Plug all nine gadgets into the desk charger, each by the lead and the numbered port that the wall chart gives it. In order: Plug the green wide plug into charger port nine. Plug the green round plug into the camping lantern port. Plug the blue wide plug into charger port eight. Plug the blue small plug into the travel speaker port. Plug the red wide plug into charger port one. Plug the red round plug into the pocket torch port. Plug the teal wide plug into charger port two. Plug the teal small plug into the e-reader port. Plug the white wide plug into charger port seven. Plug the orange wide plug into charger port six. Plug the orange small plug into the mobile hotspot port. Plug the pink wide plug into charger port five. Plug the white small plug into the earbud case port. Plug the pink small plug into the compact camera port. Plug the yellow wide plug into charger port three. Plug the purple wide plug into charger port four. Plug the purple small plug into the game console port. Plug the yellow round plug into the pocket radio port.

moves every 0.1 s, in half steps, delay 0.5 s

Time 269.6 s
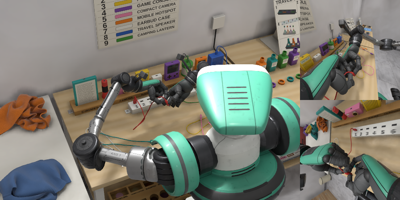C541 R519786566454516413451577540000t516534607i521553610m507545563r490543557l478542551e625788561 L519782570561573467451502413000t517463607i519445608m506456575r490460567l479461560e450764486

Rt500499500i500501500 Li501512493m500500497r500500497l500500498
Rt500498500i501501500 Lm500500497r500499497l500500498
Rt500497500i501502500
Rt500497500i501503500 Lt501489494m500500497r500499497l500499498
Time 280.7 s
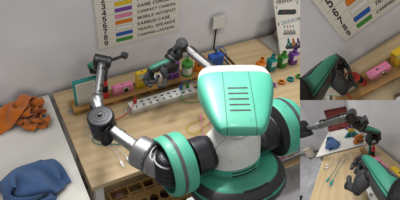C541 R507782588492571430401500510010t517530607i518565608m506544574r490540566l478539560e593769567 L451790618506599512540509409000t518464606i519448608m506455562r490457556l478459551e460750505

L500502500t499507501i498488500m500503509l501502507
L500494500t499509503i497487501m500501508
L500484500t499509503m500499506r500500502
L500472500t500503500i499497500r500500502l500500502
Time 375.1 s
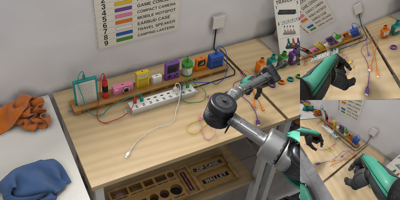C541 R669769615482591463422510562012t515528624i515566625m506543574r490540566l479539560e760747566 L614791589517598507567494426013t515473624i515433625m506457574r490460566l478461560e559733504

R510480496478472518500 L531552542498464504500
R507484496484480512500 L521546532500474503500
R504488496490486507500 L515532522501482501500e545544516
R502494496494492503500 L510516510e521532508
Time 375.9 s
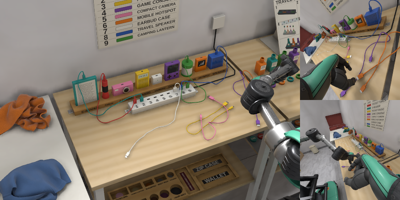C541 R675759612484568428402500522012t515528624i515566625m506543574r490540566l479539560e747750573 L624807605500600500598500479013t515473624i515433625m506457574r490460566l478461560e597742531

hold
L500506506
L501512510e511518503
L504524516e520532504
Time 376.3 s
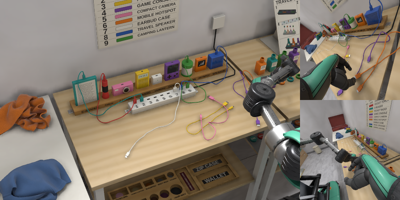C541 R675759611486567427402500519012t515528624i515566625m506543574r490540566l479539560e745750574 L625809606500600501598500481013t515473624i515433625m506457574r490460566l478461560e600746532

L506532519e528540504
L506538521e532542503
L505538517e530540502
L503532509e520532501
L500522503e507522499
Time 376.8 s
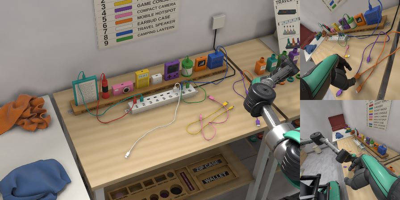C541 R675759611486567427402500519012t515528624i515566625m506543574r490540566l479539560e745750574 L625810607500600501598500480013t515473624i515433625m506457574r490460566l478461560e601748533

L499514496
L499510487
L498504483
L495502477500498500500
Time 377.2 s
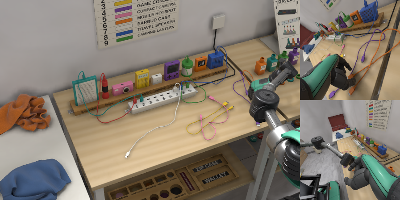C541 R675759611486567427402500519012t515528624i515566625m506543574r490540566l479539560e745750574 L626817611501600501598500481013t515473624i515433625m506457574r490460566l478461560e607756533

L495502477t500501500
L495504480
L498506486
L499508490t498501500
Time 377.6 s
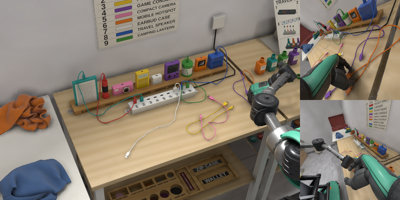C541 R675759611486567427402500519012t515528624i515566625m506543574r490540566l479539560e745750574 L626821611500600501598500480013t515473624i515433625m506457574r490460566l478461560e607759533

hold
Lt496501500
hold
Lt495501501i499500501
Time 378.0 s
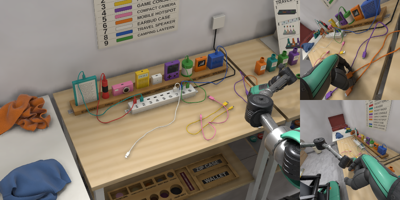C541 R675759611485567427402500520012t515528624i515566625m506543574r490540566l479539560e745750574 L626821607501600502598500481014t517473624i515433625m506457574r490460566l478461560e602759532

Lt496499500i499501500
L497504497t498496500i500504500
L493502498t498495500i500506500
L493502498
Lt500496500i500505500
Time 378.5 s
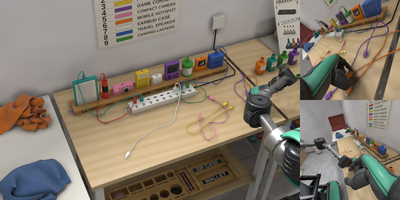C541 R675759611485567427402500520012t515528624i515566625m506543574r490540566l479539560e745750574 L625821606501600502598500481014t517473624i515433625m506457574r490460566l478461560e601759531

Lt500495500i500506500
Lt500499500i501506500
Lt500495499i501507498l501500499
Lt501489497i502512496m500500498r500500498l501500498
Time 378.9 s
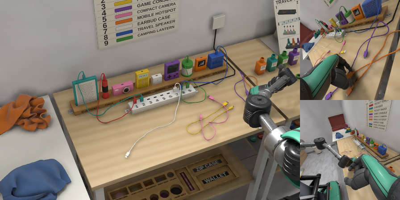C541 R675759611486567427402500519012t515528624i515566625m506543574r490540566l479539560e745750574 L625821606500600501598500481009t515470624i515436626m506457574r490460566l478461560e600759531

Lt501485496i502515495m500500497r500500497l501500497
Lm500500497
Lm500500497r500500497l501500497
L500500500m500500497r500500497
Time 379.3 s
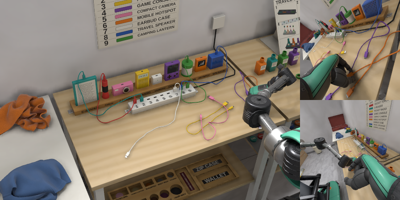C541 R675759611486567427402500519012t515528624i515566625m506543574r490540566l479539560e745750574 L624821606500600501598500481005t515468625i515439627m506456574r490460566l478461560e600759531

L500494500t501485496m500500497l500500498
L500480500m500500497r500500497l500500498
R499500499 L500464500
R493500493 L500448497502502496500m500500497r500499497l500499498
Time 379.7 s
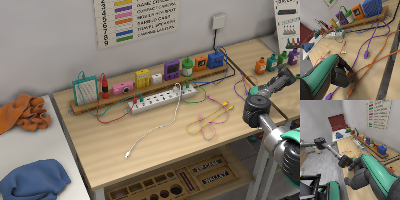C541 R675759611486567427402500519012t515528624i515566625m506543574r490540566l479539560e745750574 L624821606500600501598500481003t515467625i516441626m506456572r490460563l479461557e600759531

R485500487 L502440493502504490500
R471500475 L499440487504508480500m500500497r499499498l500499498
R460500466e510500496 L498446480504512469500e429480476
R448500456 L497456473507516458500
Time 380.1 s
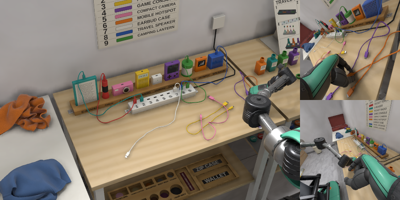C541 R675759611486567427402500519012t515528624i515566625m506543574r490540566l479539560e745750574 L624820606500600501598500481003t514467625i516441626m506456568r491460560l479461554e600759531

R442500450 L497464467509518448500m500499498r500498499l500499499
R438500445 L497472465511520444500
R438500445 L497476465509522442500
R437502447 L500478465509522442500
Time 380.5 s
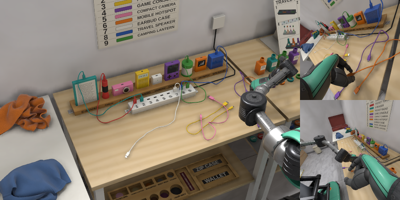C541 R672759609486567427402500519012t515528624i515566625m506543574r490540566l479539560e746751574 L625809605507600502597493478003t514467625i516441626m506456565r490459557l479460552e593755530

R440502450e491500503 L501478466508522441500e437536430
R445508456 L501480466511522441500
R453512462 L501480466511522441500
R461522470 L501482466509522442500
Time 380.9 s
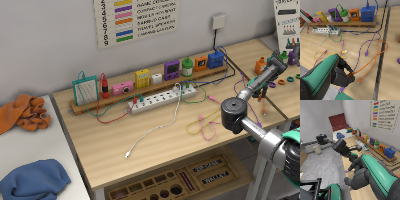C541 R661759599486567427402500519012t515528624i515566625m506543574r490540566l479539560e747752573 L626801599540592505587464466004t514467625i516441626m506455563r490458556l478459551e575756520

R471528481 L504482469508522441500
R476536489 L504482469509522439500
R479538492 L505482470509522442500
R482534492 L504484472509518448500
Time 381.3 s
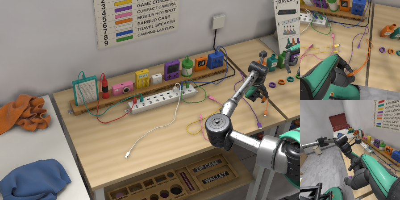C541 R649760589486567427402500519012t515528624i515566625m506543574r490540566l479539560e745752574 L627795592573568502560437451004t514467625i516441626m506455562r490457556l478458551e562763506

R486528494 L507486475507516455500
R490520495 L505492482505512468500
R494514497 L503494489504508477500
R497506497
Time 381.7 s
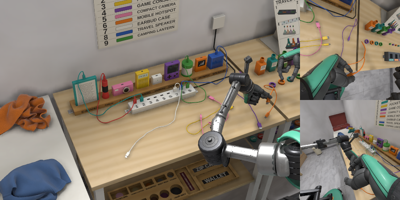C541 R642765584486567427402500519012t515528624i515566625m506543574r490540566l479539560e743755575 L629790585594534492523423440004t514467625i516441626m506455562r490457556l478458551e557773495

L500498497502502496500
hold
hold
hold
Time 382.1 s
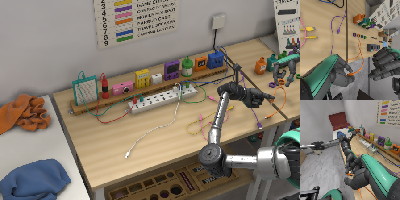C541 R639771583486567427402500519012t515528624i515566625m506543574r490540566l479539560e741757575 L630786579598505482492425435004t514467625i516441626m506455562r490457556l478458551e559781489

R500500500
hold
hold
hold
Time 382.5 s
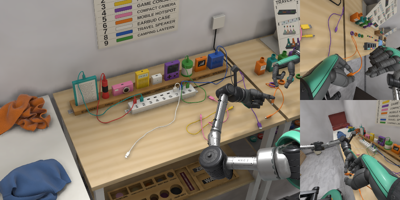C541 R638772583486567427402500519012t515528624i515566625m506543574r490540566l479539560e741758575 L630785579598500481487426434004t514467625i516441626m506455562r490457556l478458551e559782488

hold
hold
B501501500
B505508500
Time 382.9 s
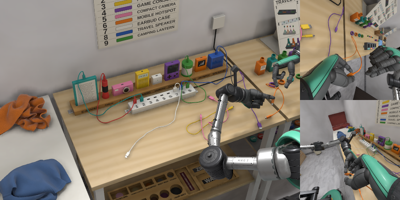C541 R638772583485567427402500519012t515528624i515566625m506543574r490540566l479539560e741758575 L630785579598500481487426434004t514467625i516441626m506455562r490457556l478458551e559783489

L500500500 B512518500
B519529500
B526538500
B531547500
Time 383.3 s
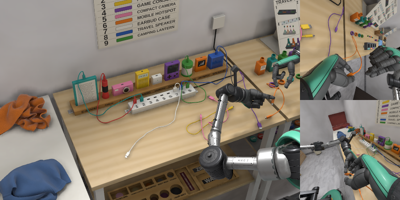C541 R638772583485567427402500519012t515528624i515566625m506543574r490540566l479539560e741758575 L630785579598500481487426434004t514467625i516441626m506455562r490457556l478458551e559782489

B535552500
B537556500
B538557500
B537556500
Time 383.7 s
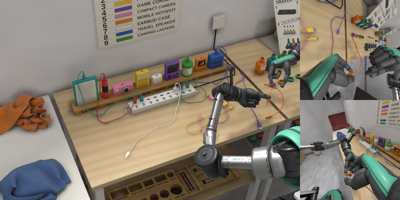C541 R632772584485567427402499519012t515528624i515566625m506543574r490540566l479539560e734758576 L623785580598501481487426434004t514467625i516441626m506455562r490457556l478458551e552783490

B535552500
B531546500
B525538500
B519529500
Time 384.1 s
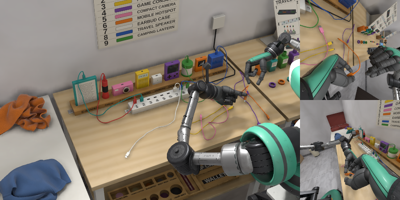C541 R607772588485567427402500519012t515528624i515566625m506543574r490540566l479539560e709758580 L598785584598500481487426434004t514467625i516441626m506455562r490457556l478458551e528783494

B512518500
hold
hold
hold
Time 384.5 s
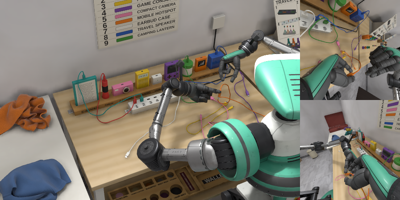C541 R581773593486567427402500519012t515528624i515566625m506543574r490540566l479539560e684758585 L572785589598500481487426434004t514467625i516441626m506455562r490457556l478458551e502783498

hold
hold
hold
hold
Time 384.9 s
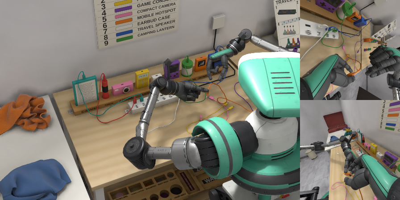C541 R571773594486567427402500519012t515528624i515566625m506543574r490540566l479539560e674758586 L562785590598500481487426434004t514467625i516441626m506455562r490457556l478458551e493783500

hold
hold
hold
R499500499 L500500500499500496500
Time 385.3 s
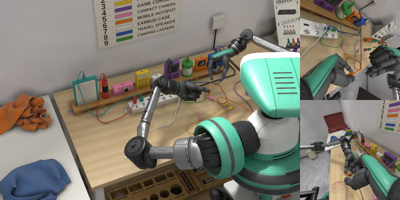C541 R572772594485567427402500519012t515528624i515566625m506543574r490540566l479539560e674758586 L563785590598500481487426434004t514467625i516441626m506455562r490457556l478458551e493783500

R497502497 L500502500498502489500
R495504494 L500504500495502480500
R492506494 L500506500494504473500
R490506493 L500510500491506464500
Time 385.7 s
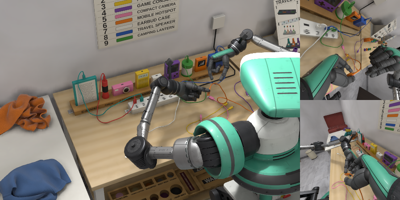C541 R572772594485567427402500519012t515528624i515566625m506543574r490540566l479539560e674758586 L563785590598500481487426434004t514467625i516441626m506455562r490457556l478458551e493783500

R489508491 L501510501492506459500
R488508490 L501510501492506456500
R488508490 L503508500492506456500
R489508491 L503508500490504460500
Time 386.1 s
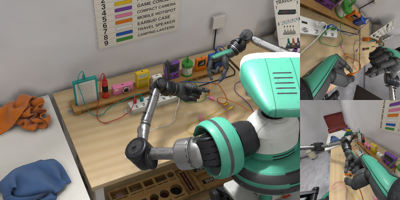C541 R571773594485567427402500519012t515528624i515566625m506543574r490540566l479539560e674758586 L563785590598493480481426436004t514467625i516441626m506455562r490457556l478458551e494785500

R489510491 L503506500493504466500
R488510490 L503506500494504476500
R488510492 L503502500496502484500
R490514495 L500500500497500491500
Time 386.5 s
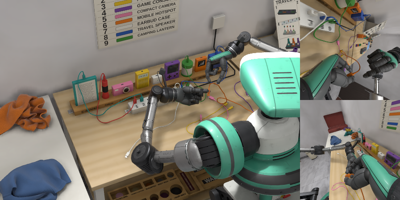C541 R569774592486566427402500519012t515528624i515566625m506543574r490540566l479539560e673759586 L563786590591465477459430441004t514467625i516441626m506455562r490457556l478458551e500792501

R494520500
R497526503
R498528504 L501500499
R500528500
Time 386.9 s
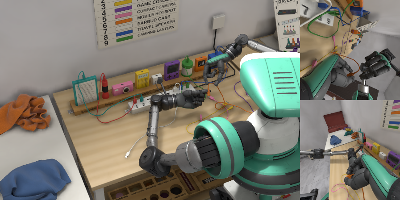C541 R567776590486567427402500519012t515528624i515566625m506543574r490540566l479539560e672760587 L563787591579444477441440446004t514467625i516441626m506455562r490457556l478458551e507798502

R500522497
R500516494 Lt505486496
R499512493
R499510493500500500500
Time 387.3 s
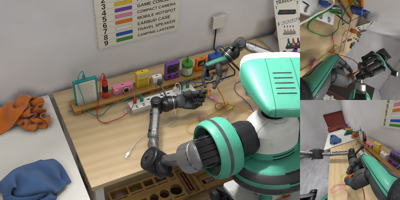C541 R565780590486567427402500519012t515528624i515566625m506543574r490540566l479539560e671762587 L563787591577440478439441447004t514467625i516441626m506455562r490457556l478458551e508799502

Ri500500501 Lt508486496
hold
Ri500500501
Rm500500501
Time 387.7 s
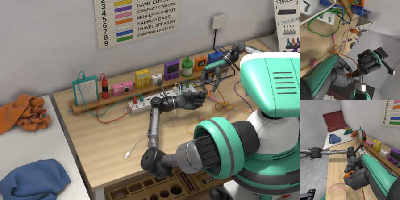C541 R565784590485566427402499520012t515528624i515565625m506543574r490540566l479539560e671763586 L563787590577440477439441447003t510466625i515441626m506455562r490457556l478458551e508799502

hold
hold
R500500494503500497500 Lt507485495
R500498494507500493500i500500499
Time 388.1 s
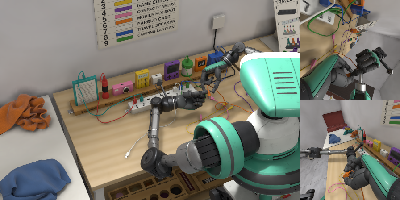C541 R565786590484567427402499520012t515528624i515566626m506543574r490540566l479539560e671764586 L563787590577440477439441447004t512467625i516441626m506455562r490457556l478458551e508799501

R500498492512498486500
R499498490515498484500i500499499e494470508
R499498490518500481500
R499498490518500481500
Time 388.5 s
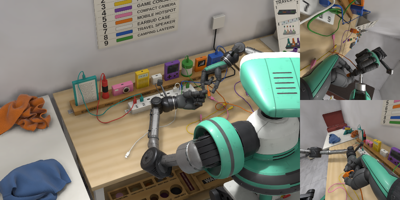C541 R565786590484567427402499520012t515528624i515565626m506543574r490540566l479539560e671764586 L563787590577440477439441447004t512467625i516441626m506455562r490457556l478458551e507799501

R499496490515500484500
R499498493510498490500
R499498493506498495500
R500500494
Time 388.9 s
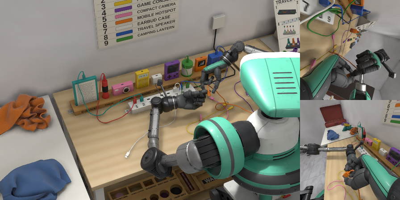C541 R565786589490572432402505520012t515528624i515566625m506543574r490540566l479539560e671760587 L563787590577440477439441447004t513467625i516442626m506455562r490457556l478458551e507799502

Lt507484496i502512496
Ri500500501m500501501
hold
hold
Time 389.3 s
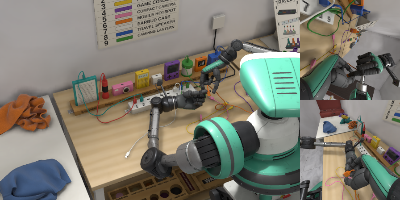C541 R565786589497580440403513522012t515528624i515565625m506543574r490540566l479539560e669756588 L563787590577440477439441447004t513468625i516442626m506455562r490457556l478458551e507799502

Ri500499500
hold
hold
hold
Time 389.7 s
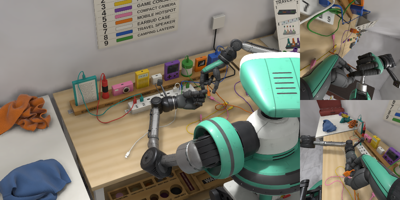C541 R565786589498580440403514521012t515528624i515565625m506543574r490540566l479539560e669755588 L563787590577440477439441447004t513468625i516442626m506455562r490457556l478458551e507799502

Ri500499499m499500501
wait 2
R497500494497504500500t500504500i501496500
R497500494494506500500t500505500m501500500
R497500494i500496500
Rt500504500i500495500
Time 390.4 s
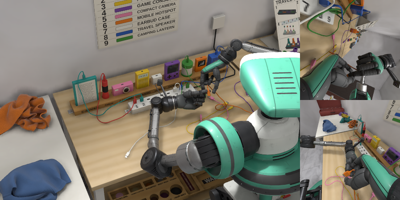C541 R565786589498580440403514521012t515528624i515565626m506544574r490540566l479539560e669755588 L563787590577440477439441447004t514468625i516442626m506455562r490457556l478458551e507799502

R497500494500500500500t500504500i501495500 Lt508484495
Rt500504500i501494500
R500500494t500504500i501493500
Rt500499500i501492499
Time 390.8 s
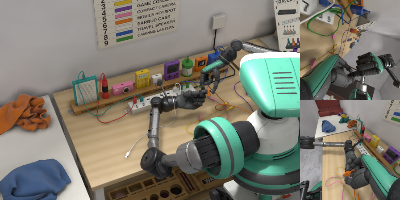C541 R565786589497579439404514524008t515531624i515563625m506544574r490540566l479539560e669756588 L563787590577440477439441447004t514468625i516442626m506455562r490457556l478458551e507799502

Ri502490499
Ri502490498
Ri501492499
Rt500506498i501491497l500500499
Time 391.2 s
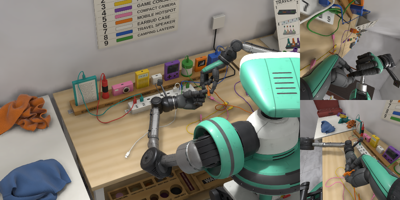C541 R564786588496579439404515525002t515535624i515560626m507544574r490540566l479539560e669756588 L563787590577440477439441447004t514468625i516442626m506455562r490457556l478458551e507799501

Rt500511497i502487496m500500497r500500497l500500498
Rt501513496i503486495l501500497 Lt506485495i501507497
Rt501512497m500500497r500500497 Li500501500
Rm500500497r500500497l501501497 Lt504491498
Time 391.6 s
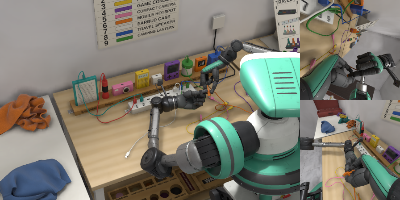C541 R564786589496579439404515525002t515534625i516557627m507544574r490540566l479539560e669756588 L563787590577440477439441447005t514468625i516442626m506455562r490457556l478458551e507799501

Rm500500497r500500497 Lt501499500
Rt501513496m500500497r500500497l500500498 Lt500501500i500500499
Ri501487495m500500497r500501497l500500498 Lt501500500i500498500
Rm500500497l500500498 Lt502499499i500498500
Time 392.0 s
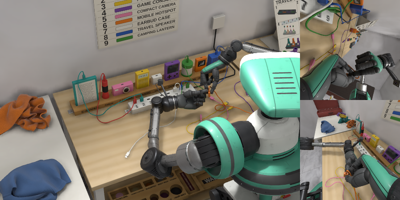C541 R564786589496579439404515525000t515535624i516554626m507544572r490540564l479539558e669756588 L563786590577440477439442447000t515466625i517451623m506455562r490457556l478458551e507799501

Rm500500497r500501498l500501498 Lt503499499i500498500
Lt503504499i499491500m500501503r500501502l500501502
Rt501515496m500501498r500501498l500501498 Lt503504499i498486501m500501504r500501504l500501503
Lt502503499i498487501m500501508r500503505l501502506
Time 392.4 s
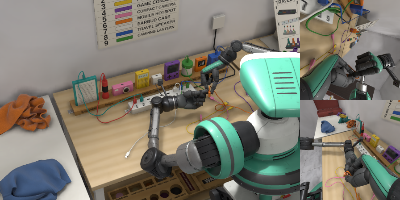C541 R564786588496579439404515525000t515534625i518553626m507544568r490540560l479540555e669756588 L563786590577440477439441447002t513469626i517450624m506455562r490457556l478458551e507799501

Li499494501m500500505r500501506l500500504
Rt502518496i502488496r499502499l500501500 Lt500499500m500500504l500500502
Lt499498500m500500502r500499503l500500502
Lm500500502r500500502
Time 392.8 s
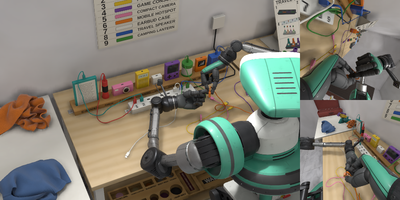C541 R564786588497579439404515524000t514533625i517551625m507544564r490541558l479540552e669756588 L563787590577440477439441447007t514472625i517445624m506455563r490458556l478459551e507799502

Lm500500502r500500502
Lm500500502l500500501
L499504496m500500502
L493512493t500498500
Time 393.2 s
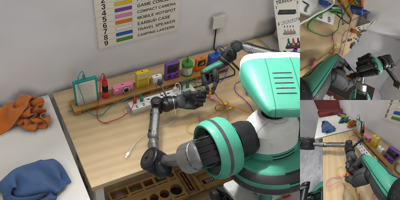C541 R564786588497579439404515524001t514532626i517551625m507545563r490542556l478541551e669756588 L563787591577440478439441447015t516475624i515433625m507456570r490460563l478460556e507799502

L485524490l501500501
R497500500501502499500 L474534489501500501500t500499500
R493500504504506499500 L456544491504502504500t500501500l501501501
R484502509510512496500 L438542501507502510500t500501500
